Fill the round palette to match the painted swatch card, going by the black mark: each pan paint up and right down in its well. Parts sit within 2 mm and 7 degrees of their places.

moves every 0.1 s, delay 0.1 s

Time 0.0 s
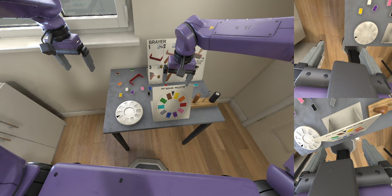C555 R537597334500600500600500493094e595526275 L434579338500600500600500493094e448505258 E504555

hold
R500498500 L500498500
R500492500e500492500 L500492500e500492500
R500483500e500483500 L500483500e500483500
R500474500e500475500 L500474500e500475500
R500468499e500472499 L500468499e500473499
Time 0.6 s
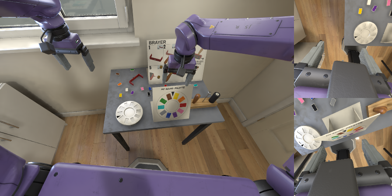C555 R537597334500600500600500493094e595526275 L434579338500600500600500493094e448505257 E504555

R500468499e500472499 L500468499e500473499
R500470500e500472499 L500470500e500473499
R500473500e500473500 L500473500e500473500
R500473500e500473500 L500473500e500473500
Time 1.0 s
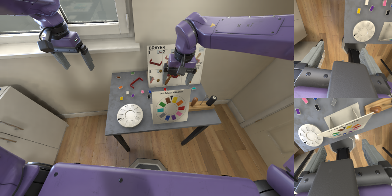C555 R537595334500600500600500493094e595525275 L434578338500600500600500493094e448505257 E504555

R500474500e500473500 L500474500e500473500
R500474500e500473500 L500474500e500473500
R500475500e500474501 L500475500e500473501
R500480500e500475502 L500480500e500474502
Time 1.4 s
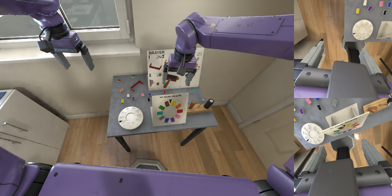C555 R537596334500600500600500493094e595525275 L434578338500600500600500493094e448505257 E504555

R500488500 L500488500e500482501
hold
hold
hold
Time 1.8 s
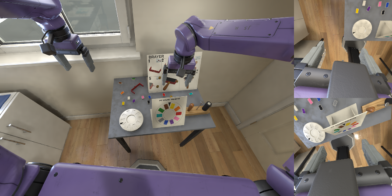C555 R537598334500600500600500493094e595526276 L434580338500600500600500493094e448505258 E504555

hold
hold
B500500502
B501500508
B502500519
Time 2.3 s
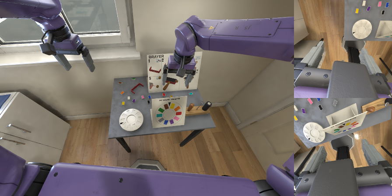C555 R537597334500600500600500493094e595526275 L434579338500600500600500493094e448505258 E504555

L499500500 B504500531
R498500501 L498500500 B505500543
B506500554
L498500500 B507500563
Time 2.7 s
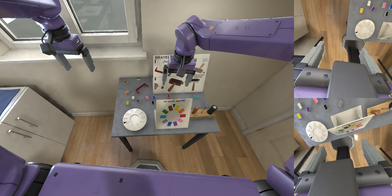C555 R537597334500600500600500493094e595526275 L434579338500600500600500493094e448505258 E504555

R498499500 L498500499 B508501571
B509501577
B509501582
B509501585
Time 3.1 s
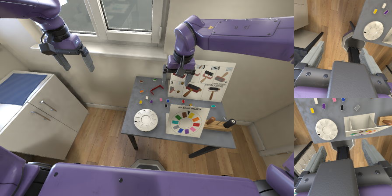C555 R537597334500600500600500493094e594526276 L434579338500600500600500493094e448505257 E504555

B510501587
B510501587
B510501585
B509501581
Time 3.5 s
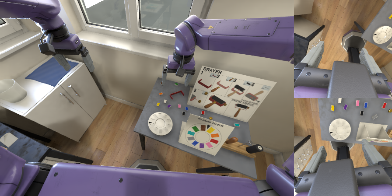C555 R537597334500600500600500493094e595526276 L434579338500600500600500493094e448505257 E504555

B508501576
B507501569
B507501561
B506501551
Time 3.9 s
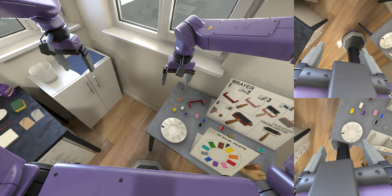C555 R537597334500600500600500493094e595526275 L434580338500600500600500493094e448505257 E504555

B505500540
R502500500 L502500500 B503500529
R502500499 L502499500 B502500518
hold
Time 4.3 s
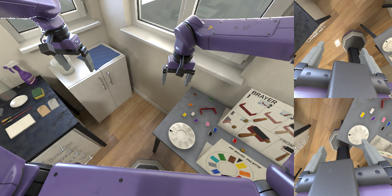C555 R537597334500600500600500493094e595526275 L434580338500600500600500493094e448505257 E504555

R502500498 L502499500
hold
hold
hold
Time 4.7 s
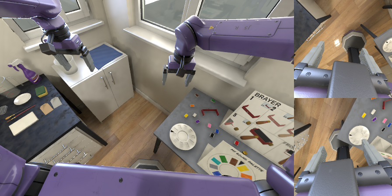C555 R537597334500600500600500493094e595526275 L434579338500600500600500493094e448505258 E504555

hold
hold
E487500
E460499
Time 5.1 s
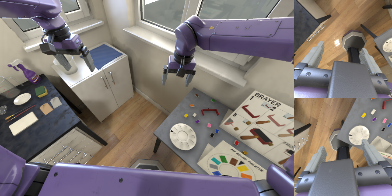C555 R537597334500600500600500493094e595526275 L434579338500600500600500493094e448505258 E504555

E424498
E392498
E372498
E368498
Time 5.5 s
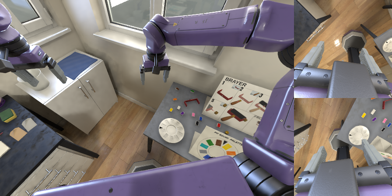C555 R506597339500600500598500522094e578526299 L406580313500600500598500522094e442505240 E487555

E382498
E413498
hold
hold
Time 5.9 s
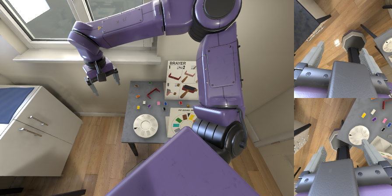C554 R456598327500600500578500563094e539526324 L379580260500600500577500563094e444505211 E461554

hold
hold
hold
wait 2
R501506506500501500460
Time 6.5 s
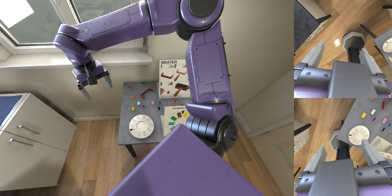C554 R452598325500600500574500567094e534526326 L377580254500600500574500567094e445505208 E458554

R503513514501503501460
R505523525502506502460
R506531533503509503484
R507538540504513503500
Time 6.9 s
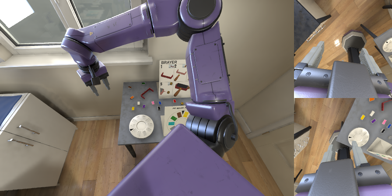C554 R453602330499600501577500564039e535528327 L377580254500600500574500567094e445505208 E458554

R508542544506517504500
R508544547507520504500
R509545548508521504500
R509545548508520504500
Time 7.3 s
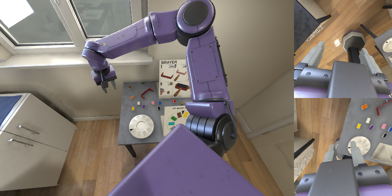C554 R455617345496600508588500547039e536533332 L377580254500600500574500567094e445505208 E458554

R509546548508520503500
R508545549508519503500
R508545549508519502500e487520508
R508544550508518502500e485522508
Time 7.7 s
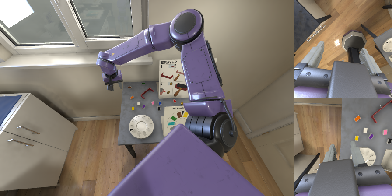C554 R458632361496598518597500526039e535540336 L377580254500600500574500567094e445505208 E458554

R509543550508518501500e483524507
R509542551508517501500e483528507
R509541552508517501500
R509540553508517501500
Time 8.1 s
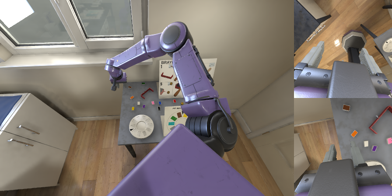C554 R461647378499596527600499505039e529548339 L377580254500600500574500567094e445505208 E458554

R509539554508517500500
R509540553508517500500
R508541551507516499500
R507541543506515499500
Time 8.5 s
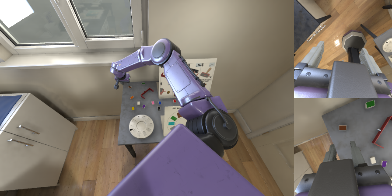C554 R464661396506594534599499485039e522561340 L377579254500600500574500567094e445505208 E458554

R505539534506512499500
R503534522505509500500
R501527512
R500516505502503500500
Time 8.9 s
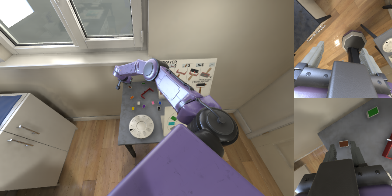C554 R466674407512592538596499471039e514580338 L377580254500600500574500567094e445505208 E458554

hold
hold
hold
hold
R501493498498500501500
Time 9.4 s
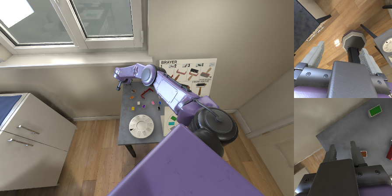C554 R466677408513591539595500469039e512585336 L377580254500600500574500567094e445505208 E458554

R503486496495500502500
R507482491490501504500
R511485486486501505500
R515491480481501506500
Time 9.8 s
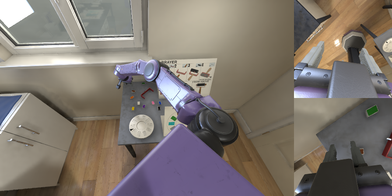C554 R468673406511594533595500469039e515581338 L377580254500600500574500567094e445505208 E458554

R516497478479501507500
R516505477479501507500
R514511480482501507500
R511518485487501505500
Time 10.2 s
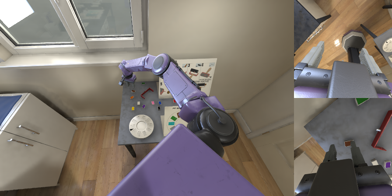C554 R473672399503599510595500468039e523577342 L377580254500600500574500567094e445505208 E458554

R507520491491501503500
R503515496
R501508498
R500502499
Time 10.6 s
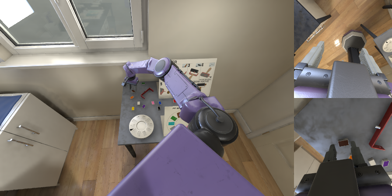C554 R475678396500600500594500467039e526582342 L377580254500600500574500567094e445505208 E458554

hold
hold
R501506500
R501513500
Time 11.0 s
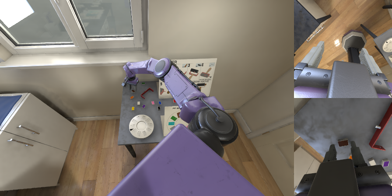C554 R475678396500600500594500467039e526583343 L377580254500600500574500567094e445505208 E458554

R501517500
R500516499
hold
hold
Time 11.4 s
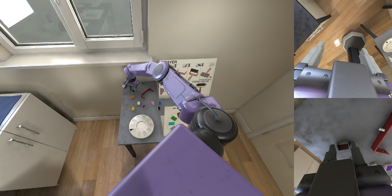C554 R475683396500600500594500467039e524587341 L377580254500600500574500567094e445505208 E458554

hold
R500500500
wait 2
R500500500500500500486
hold
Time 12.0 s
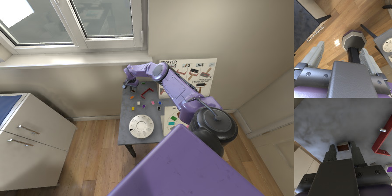C554 R475684396500600500594500467039e524588341 L377580254500600500574500567094e445505208 E458554

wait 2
R500499500
R500495500
R500489499
R500478497500498500500
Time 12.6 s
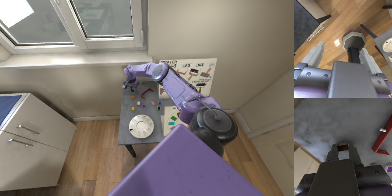C554 R475683396500600500594500467029e524587341 L377580254500600500574500567094e445505208 E458554

R501469492500495500500
R502462478500489500500e524455509 Le500499500
R504462463500484500500
R506469447500480499500
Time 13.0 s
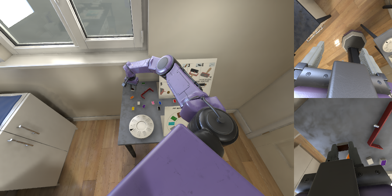C554 R475675394499600501596501472029e529578344 L377580254500600500574500567094e445505208 E458554

R508479438499478499500
R508487432499478499500
R507492431499477499500
R507496430499477499500
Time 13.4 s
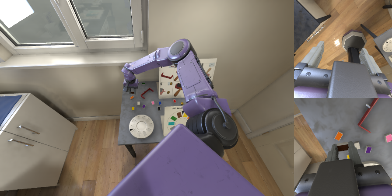C554 R478666375500600501600501496029e540563345 L377580254500600500574500567094e445505208 E458554

R507498431499477499500
R507499431499477500500
R507500431499478500500
R507502430499478500500
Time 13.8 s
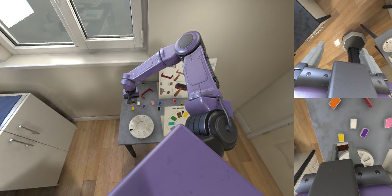C554 R480665352500600501597500523029e545557344 L377580254500600500574500567094e445505208 E458554

R508504431499478499500
R507507432500478499500
R507511434499479500500
R506519441499482500500
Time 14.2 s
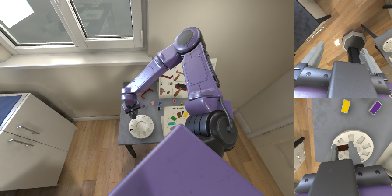C554 R482666328500600501588500547029e542554343 L377580254500600500574500567094e445505208 E458554

R505525452499485500500
R503527469500489500500
R502524484500493500500
R501516494
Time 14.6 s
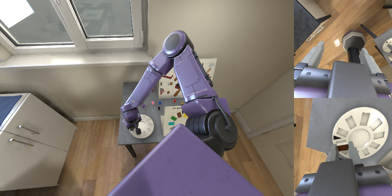C554 R484673311500600500578500563029e532557342 L377580254500600500574500567094e445505208 E458554

hold
hold
hold
hold
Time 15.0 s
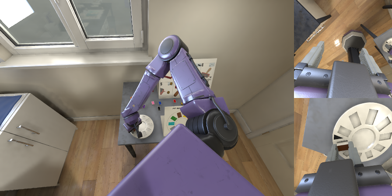C554 R484677309500600500576500565029e529560342 L377580254500600500574500567094e445505208 E458554

hold
R499502500
R499505499
R500507499
R500507499
R500507500
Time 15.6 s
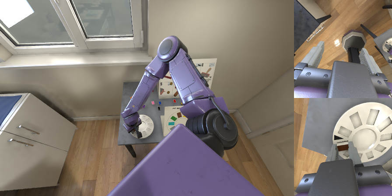C554 R484679309500600500576500565029e528561342 L377580254500600500574500567094e445505208 E458554

R500506500
R500505500
hold
hold
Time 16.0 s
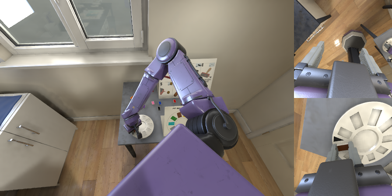C554 R484681309500600500576500565029e527562342 L377580254500600500574500567094e445505208 E458554

hold
R500501500500499500514
R500501500500499500510
hold
hold
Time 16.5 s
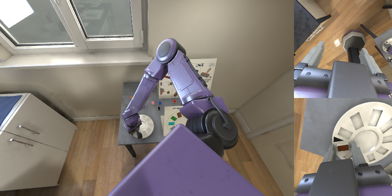C554 R484681309500600500575500566039e527562342 L377580254500600500574500567094e445505208 E458554

R500496499
R500490499
R500485506500501501500
R501484519501503501500
R503485535502506502500
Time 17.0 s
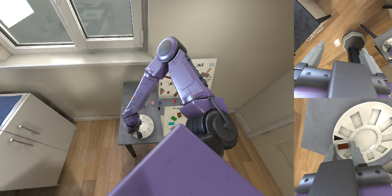C554 R484679309500600500575500566039e528560342 L377580254500600500574500567094e445505208 E458554

R504485549503509502500
R505487560505512503500
R505489566506514504500
R507492567507514504500
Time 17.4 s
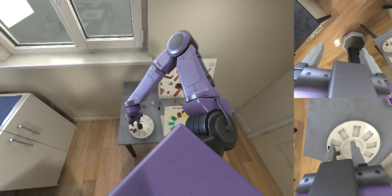C554 R485674323497600503581500559039e538556343 L377580254500600500574500567094e445505208 E458554

R506493568507515504500
R506495569507514503500
R506496569507515503500
R506497570508514503500
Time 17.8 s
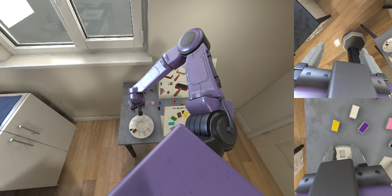C554 R487671346494599512590500544039e548555343 L377580254500600500574500567094e445505208 E458554

R507498569508515503500
R507499569509514502500
R507500569509514502500
R507501569509514502500
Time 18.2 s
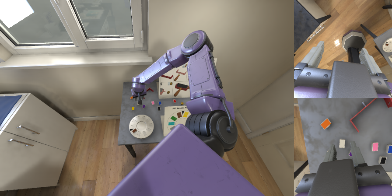C554 R489670370493598521596500528039e550557344 L377580254500600500574500567094e445505208 E458554

R507502569509514501500
R508503569509514501500
R509506568509514501500
R509509564508512501500
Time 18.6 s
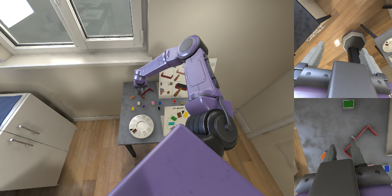C554 R492671394496595531599500512039e547562345 L377580254500600500574500567094e445505208 E458554

R508513558507510500500
R507514547505507500500
R506513535504504500500
R504510522502502500500
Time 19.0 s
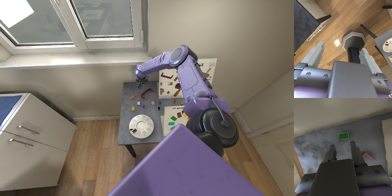C554 R495675414501592539600500499039e541572346 L377580254500600500574500567094e445505208 E458554

hold
hold
R499500500
hold
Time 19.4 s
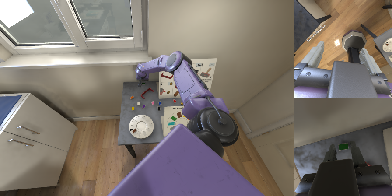C554 R496677420502592540600500497039e538577345 L377580254500600500574500567094e445505208 E458554

hold
R500504502
R500508504501499501500
R500512504
R499513502
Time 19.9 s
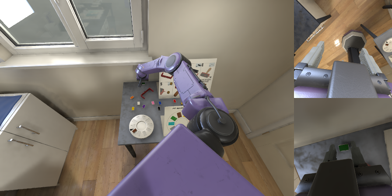C554 R496679421501591541600500497039e538578345 L377580254500600500574500567094e445505208 E458554

R499512500
R499509500
hold
R500502500
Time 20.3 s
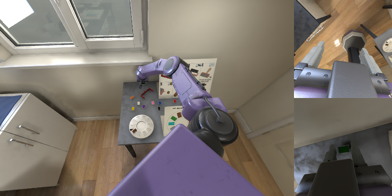C554 R496683421500591541600501498039e537582345 L377580254500600500574500567094e445505208 E458554

hold
hold
R500500500500500500486
hold
R500500500
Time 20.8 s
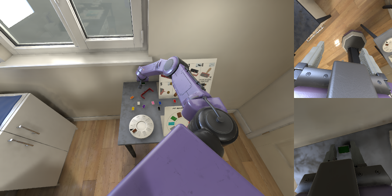C554 R496683421500591541600501498029e536582345 L377580254500600500574500567094e445505208 E458554

hold
R501497500
R501493500
R500485495500502500500
R498477487500505499500
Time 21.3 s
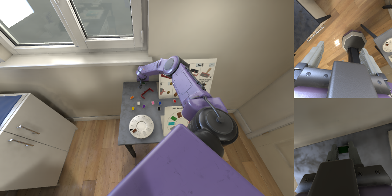C554 R496682421500591541600501498029e537582345 L377580254500600500574500567094e445505208 E458554

R496469476500510499500
R497465465499516499500
R497466458499521500500
R498469455499524500500
